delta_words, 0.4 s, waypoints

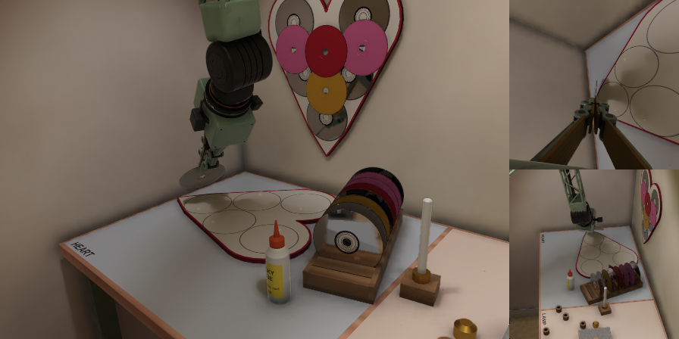R -131 285 901, -30 72 63, 31 70 -64, 0. Camera 411, -2 32 95, 100 6 0

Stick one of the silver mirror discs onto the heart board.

R down 16 tipaway 0
